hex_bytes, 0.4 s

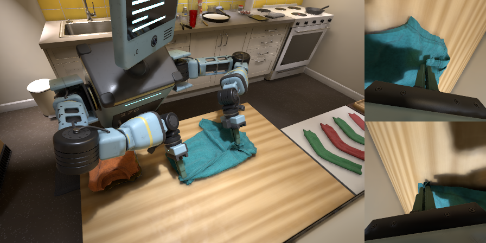R 27 620 370, 32 75 -58, -37 66 65, 3. L 272 615 542, 28 82 -50, 40 -57 -71, 4. Base. Camera 648, 3 68 73, 100 -4 0

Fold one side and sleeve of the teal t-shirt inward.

7EA873798800800800C0A7F278D7A1800800800C12800800800
